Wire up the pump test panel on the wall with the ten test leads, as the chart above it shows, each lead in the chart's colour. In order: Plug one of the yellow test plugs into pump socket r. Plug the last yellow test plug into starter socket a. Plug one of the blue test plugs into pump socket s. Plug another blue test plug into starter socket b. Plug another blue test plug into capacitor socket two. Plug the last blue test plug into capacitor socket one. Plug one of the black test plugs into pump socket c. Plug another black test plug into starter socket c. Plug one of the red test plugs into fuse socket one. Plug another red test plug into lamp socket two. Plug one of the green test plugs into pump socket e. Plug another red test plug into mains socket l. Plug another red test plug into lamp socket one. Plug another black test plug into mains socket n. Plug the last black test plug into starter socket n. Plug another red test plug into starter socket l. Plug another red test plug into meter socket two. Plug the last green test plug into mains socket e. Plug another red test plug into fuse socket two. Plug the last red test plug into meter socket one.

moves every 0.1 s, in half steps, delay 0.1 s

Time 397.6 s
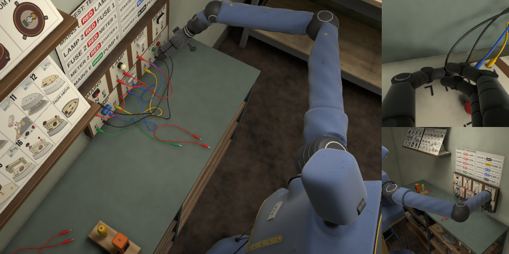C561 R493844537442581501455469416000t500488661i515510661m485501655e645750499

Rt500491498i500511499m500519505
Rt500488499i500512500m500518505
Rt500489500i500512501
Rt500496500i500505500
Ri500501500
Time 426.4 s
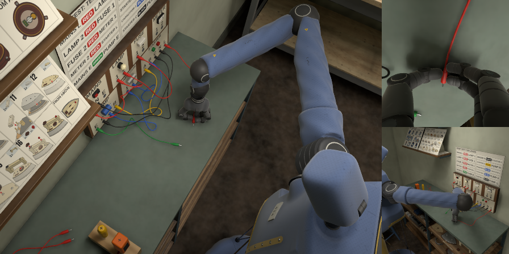C561 R532871463500600500600500504006t500483658i515510659m485513659e624744501

Rt500503499i500499500m500499500
Rt500507498i500497499m500496499
Rt500510496i500495497m500494497
hold
R500502497
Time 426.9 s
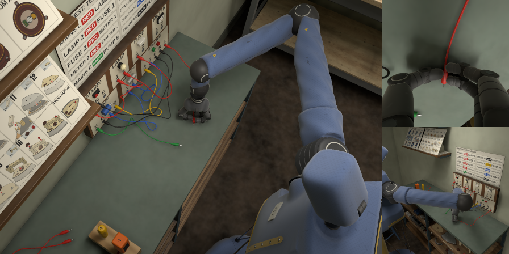C561 R532871463500600500600500504004t500485657i515510659m485512658e624744501

R500494497i500494498m500493498
R502486496
R502478496
R502470496
R500464497
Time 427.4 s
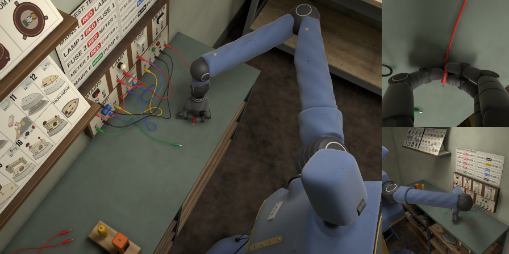C561 R532868463499600500600501504002t500486657i515509660m485512659e625744501

R500470497t500508496i500493496m500493497
hold
hold
hold
hold
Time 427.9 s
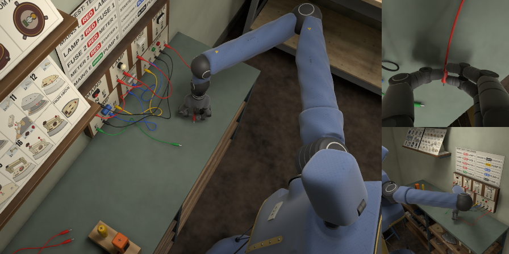C561 R532865463500600500600500504002t500486658i515509660m485511660e626743501

hold
hold
hold
R502494499
R501476502500502500500t500510495i500491496m500491496
R498458507500508500500
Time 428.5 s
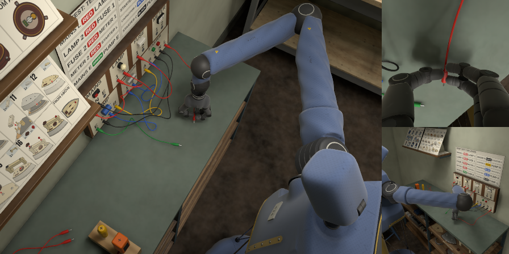C561 R532864463500600500600500504002t500486658i515509660m485511660e627743501

R493444519500520500500e514486498
R491436535500532500500t500511494e520484499
R487428552500544500500e523486499
R484424564500554500500e513486497
R482418574499564498500e511484498
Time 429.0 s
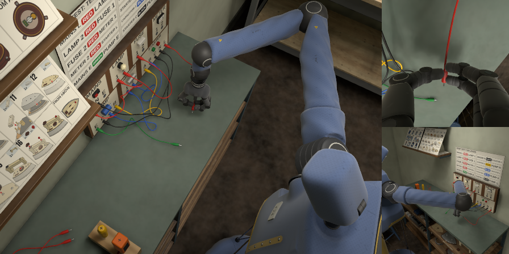C561 R529848473499600500597501476001t500486659i515508660m485511660e632739500

R479414579499570498500e503476497
R481422575500566500500e495460494
R481428570502560499500e492450494
R484432570500560500500e491452492
R483434575500568503500e493458492
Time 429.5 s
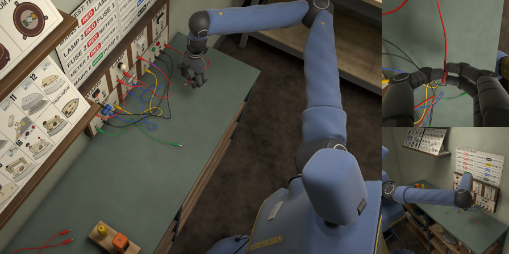C561 R524828493499600499567500426001t500486659i515509660m485511660e632728499

R483438581498574507500e500474494
R483446578497574508500e506492498
R486456576499572511500e511508501
R488466571500572516500e520514501
R487476567502568517500e524512500
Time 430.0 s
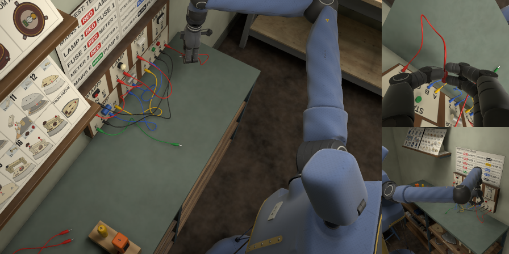C561 R519815514491600499506500400001t500486659i515509660m485511660e635726498

R481480564503562516500e511512501
R470484560506554513500
R458490555506542510500
R453494546507528508500
R456498535504516505500
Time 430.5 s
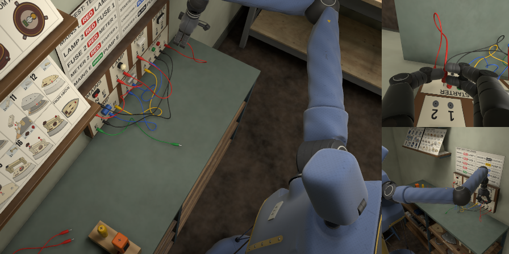C561 R511811532481598509458500409001t500486659i515509660m485511660e631725498

R464498523
R474498512
R483496504
hold
hold
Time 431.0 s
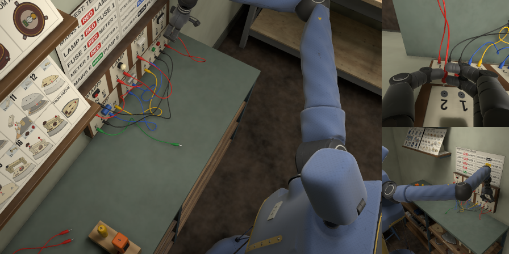C561 R503812537480597511454500411001t500486659i515509660m485511660e625724498

R502498496501500502500
hold
hold
hold
hold
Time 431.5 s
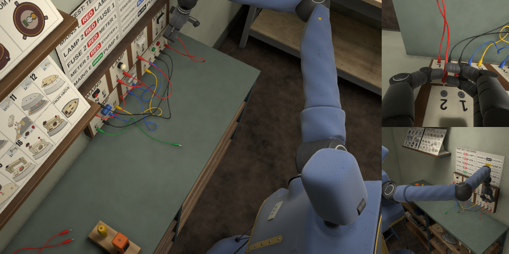C561 R503812537480597511454501411001t500486659i515509660m485511660e625724498

hold
hold
hold
hold
R493488501e483490499
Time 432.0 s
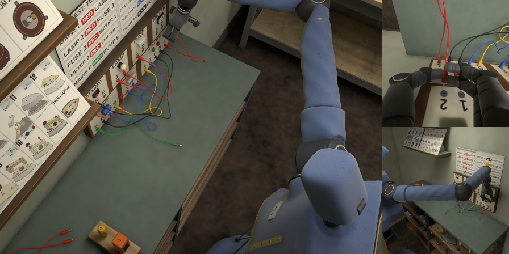C561 R503812537480597511454501411001t500486659i515509660m485511660e626724498

R483484504e473482497
R480486504
R484494503
R490498504
R493500501
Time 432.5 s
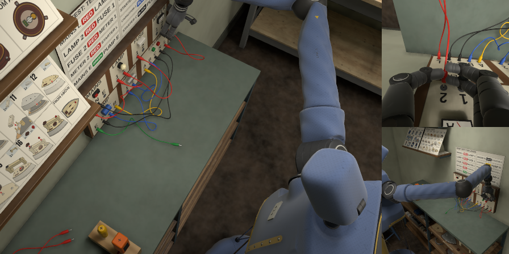C561 R499810539480597511454500411001t500486659i515509660m485511660e621721497

R494498500
R496496501
R497496500
hold
hold
